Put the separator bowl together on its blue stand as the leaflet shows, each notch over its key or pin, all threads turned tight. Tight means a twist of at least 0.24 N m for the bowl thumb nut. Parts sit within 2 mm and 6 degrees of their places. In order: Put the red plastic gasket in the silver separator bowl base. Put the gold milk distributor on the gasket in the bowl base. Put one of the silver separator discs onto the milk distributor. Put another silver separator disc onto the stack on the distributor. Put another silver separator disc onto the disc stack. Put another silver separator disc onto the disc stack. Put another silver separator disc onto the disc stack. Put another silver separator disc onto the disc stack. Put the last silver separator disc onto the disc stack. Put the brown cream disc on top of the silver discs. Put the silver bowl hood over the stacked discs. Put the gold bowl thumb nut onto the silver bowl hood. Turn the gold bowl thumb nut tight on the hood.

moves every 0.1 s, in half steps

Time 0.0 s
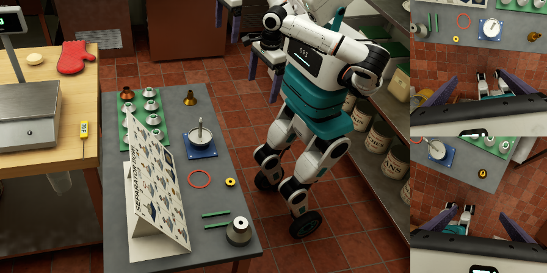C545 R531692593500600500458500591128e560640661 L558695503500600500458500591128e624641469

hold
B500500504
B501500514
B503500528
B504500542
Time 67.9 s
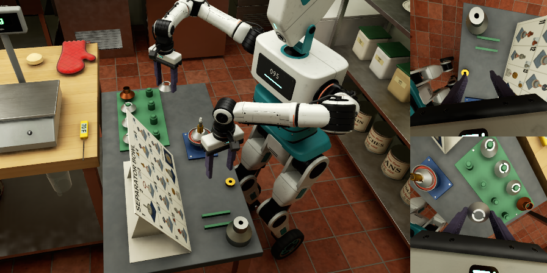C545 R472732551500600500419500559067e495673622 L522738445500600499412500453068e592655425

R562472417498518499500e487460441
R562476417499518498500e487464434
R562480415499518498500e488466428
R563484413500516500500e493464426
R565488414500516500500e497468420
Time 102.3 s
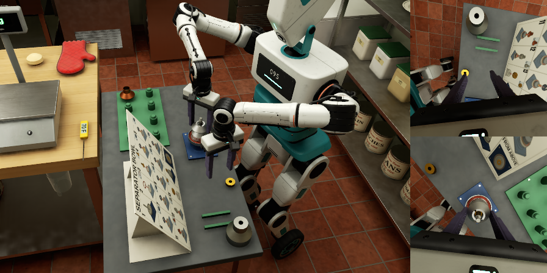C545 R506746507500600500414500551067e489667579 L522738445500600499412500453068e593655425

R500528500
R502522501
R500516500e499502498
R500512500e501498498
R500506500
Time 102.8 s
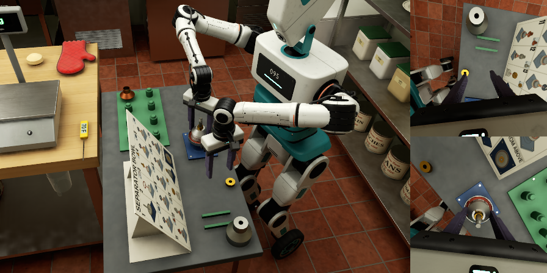C545 R506751507500600500414500551067e489668578 L522738445500600499412500453068e592655425

R500502500
hold
hold
R500500500500502500517
hold
R500500500500500500500
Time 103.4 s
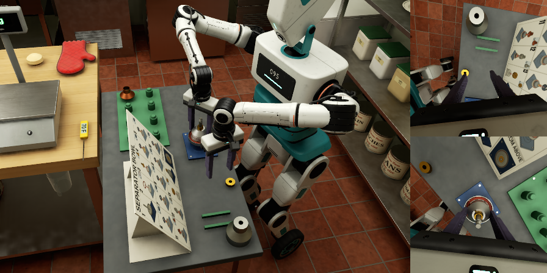C545 R506751507500600500415500552068e489669578 L522738445500600499412500453068e593655425

hold
hold
hold
R500494500
R500482500
R500464500
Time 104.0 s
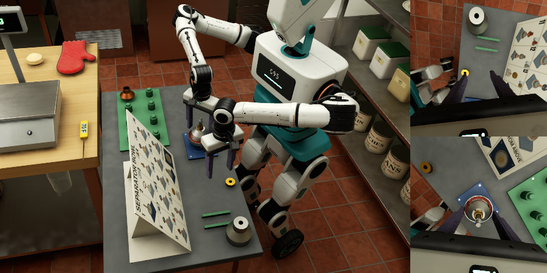C545 R506749507500600500414500552084e489668579 L522738445500600499412500453068e593655425

R500448500
R497428503500500500470
R492410508e514464516
R473414522e513468530
R449436544e505486551
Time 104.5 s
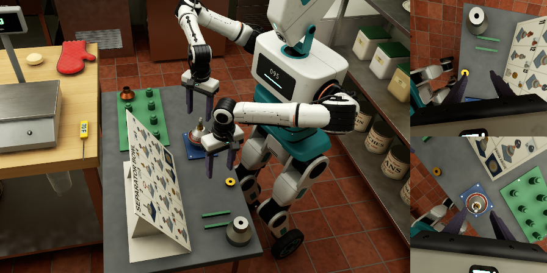C545 R503729509500600500414500552058e492660584 L522738445500600500412500453068e592655425

R429460562e499504564
R421478570e499512566
R419490571e502514563
R419496569
R419500571
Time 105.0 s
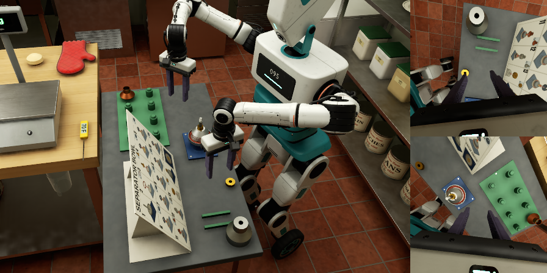C545 R482723527501600499414501552054e492664602 L522738445500600500412500453068e593655425

R420506572502502501500
R421508570
R419512569e505516535
R419516569e506514531
R421516570e503518526
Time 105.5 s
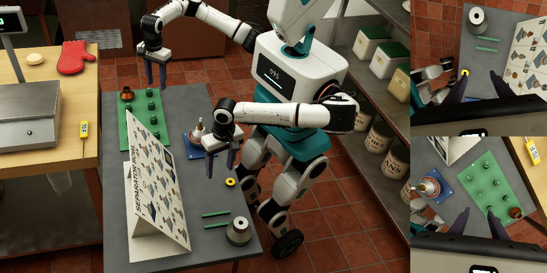C545 R459725547501600500415501552054e492670613 L522738445500600499412500453068e593655425

R421520570e502520521
R421524570e500518515
R422528568e498518508
R424532566e496516501
R425540565
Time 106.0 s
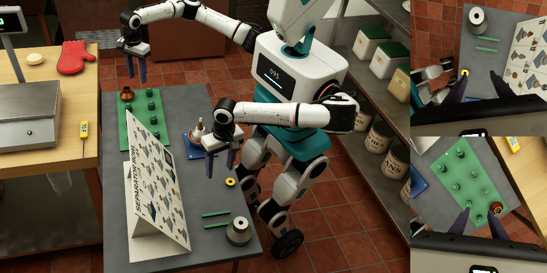C545 R438732566501600500415501552054e492675616 L522738445500600499412500453068e593655425

R425546563
R438552554
R455552537
R471546521
R485538508
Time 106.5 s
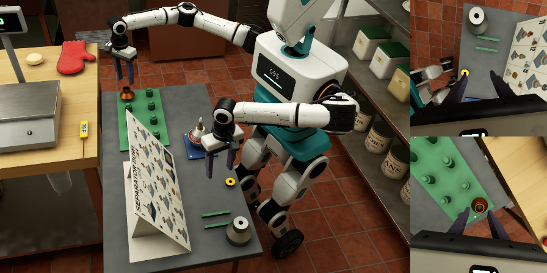C545 R423746579501600500415501552054e489682613 L522738445500600499412500453068e593655425

R493528502499502502500
R498518499
R501508498
R501504498
hold
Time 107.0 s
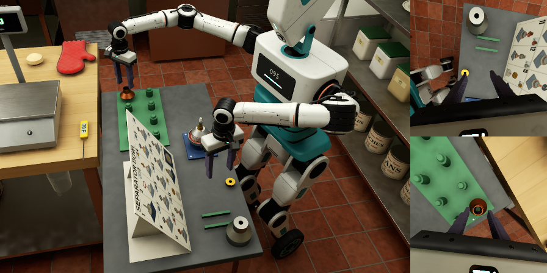C545 R422750579500600500415501553054e489684613 L522738445500600499412500453068e592655425

hold
hold
R502512499
R503526497e501502502
R502530499
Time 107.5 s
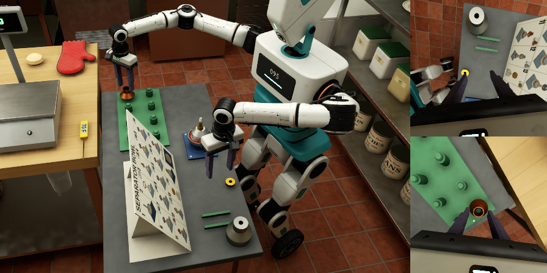C545 R423754579500600500415500553054e489684613 L522738445500600499412500453068e592655425

R501526498
R500522500
R500512500
R500504500
hold
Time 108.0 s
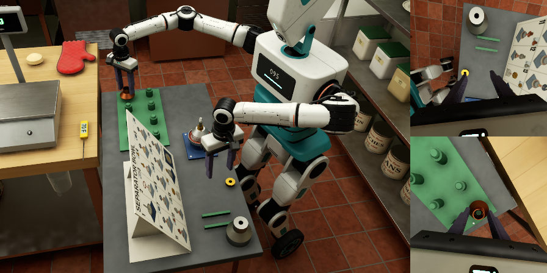C545 R423758579500600500415501553054e489686613 L522738445500600499412500453068e592655425

R500500500502500501460
R500500500502500501460
R500500500500500500460
hold
hold
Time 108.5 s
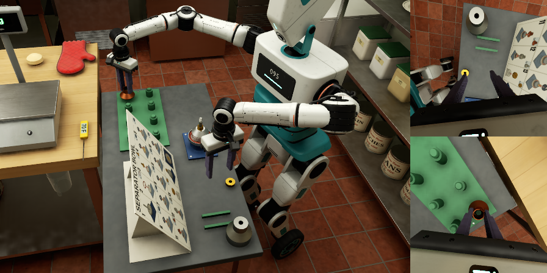C545 R423758579500600500415500553032e489685613 L522738445500600499412500453068e592655425

R500500500500500500468
hold
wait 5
R500488500
R500474500
R502454499
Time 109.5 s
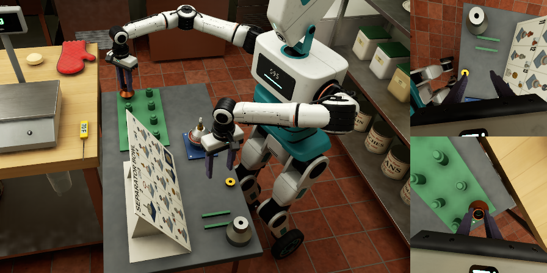C545 R423754579500600500415500553032e489685613 L522738445500600499412500453068e592655425

R508440492
R528430474
R549426457e511466511
R565434445e515466514
R573444439
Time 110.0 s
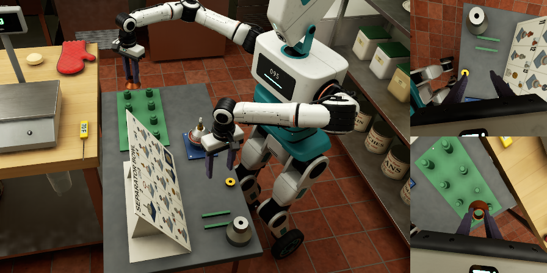C545 R434736568499600500415499553032e492677616 L522738445500600499412500453068e592655425

R575454435
R577458432
R579462430e503474488
R580466428
R580470428
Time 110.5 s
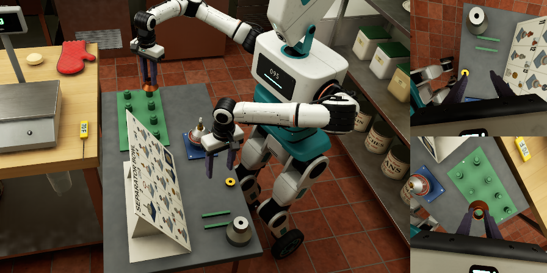C545 R456725550499600501415499553032e493671614 L522738445500600499412500453068e592655425

R581474429
R581476429
R581478429e498472460
R582482427e500468454
R582484427e501470449
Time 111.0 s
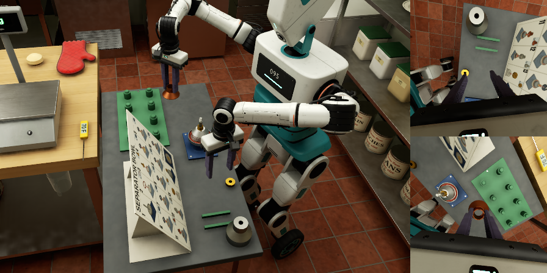C545 R479719530500600501415499553032e492664604 L522738445500600499412500453068e592655425

R584490427e501474444
R582496427e502476440
R581504429e503480436
R579514430e505484435
R565526445
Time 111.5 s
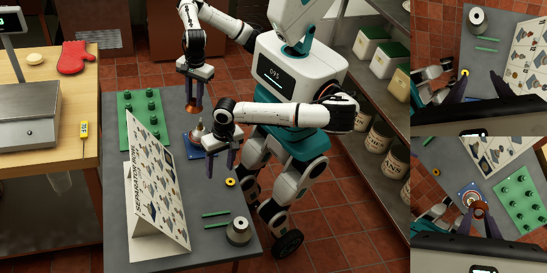C545 R501720511500600501415499553032e493657586 L522738445500600499412500453068e592655425

R545534463
R522536479
R508532492
R502522499
R500514500
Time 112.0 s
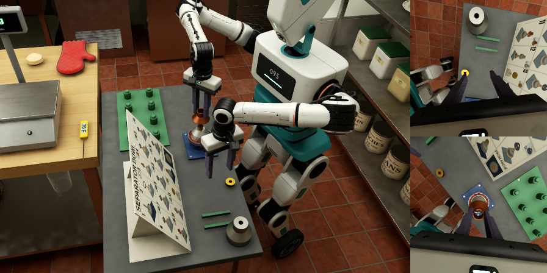C545 R506728507500600500415500553032e492659581 L522738445500600499412500453068e592655425

R498508499
hold
R500500500
hold
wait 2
R500512500
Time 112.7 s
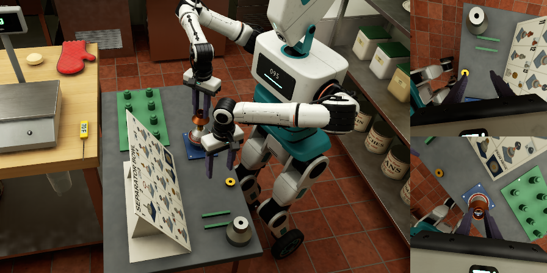C545 R506729507500600500415500553032e492660581 L522738445500600499412500453068e592655425

R498526499
R498532499
R500530500
R500528500e498506499
R500530500e499506498
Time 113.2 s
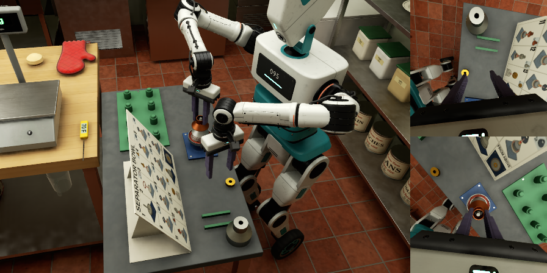C545 R505737507500600500415500553032e491662580 L522738445500600499412500453068e592655425

R500530500e497510497
R500528500
R500522500
R501516498
R500512500
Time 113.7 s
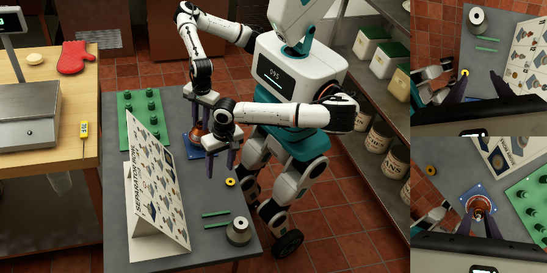C545 R506744507500600500415500553032e490665579 L522738445500600499412500453068e593655425

R500508500
hold
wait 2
R500500500500500500522
hold
hold
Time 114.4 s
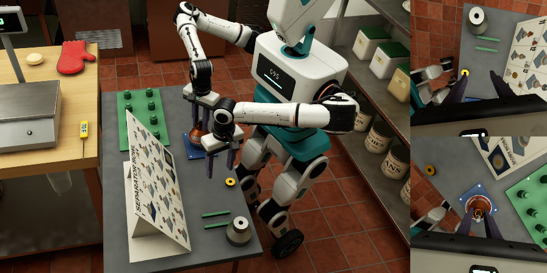C545 R506744507500600500415500553042e490666579 L522738445500600499412500453068e593655425

hold
hold
hold
R500494500
R500482500
R500464500 L503500495
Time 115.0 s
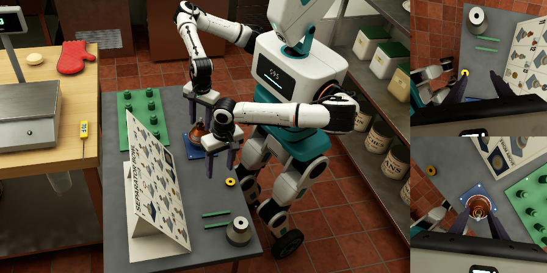C545 R506742507500600500415500553054e490665579 L522738445500600499412500453068e593655425

R500446500 L507498483
R494438515 L513498468500498500500
R483442539e508476546 L520496449
R471456563 L525496438
R465474577 L527496431
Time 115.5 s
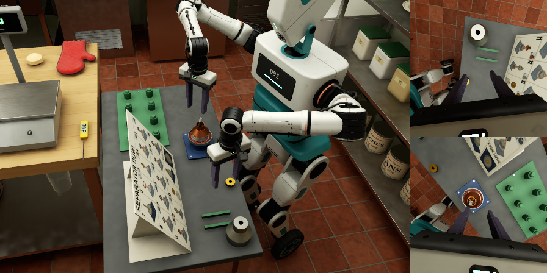C545 R501727517500600500415500553054e492660589 L527737432500600500412500452068e599657421

R461490585 L526498426500498500500e536526473
R458498586 L529500425e534528474
R460502587 L529504425
R460504587 L528508427
R461504585e519526576 L527514433499498498500
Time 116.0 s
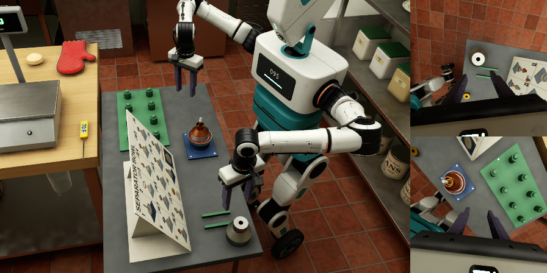C545 R490727541500600499415501553054e494667613 L535738412500600500413500451068e609664415

R461504585e524526573 L525522438e519528484
R461504583e525528567 L516528455e517534484
R465502575 L509532475500498500500
R471500563 L502526492
R477500548 L501518498
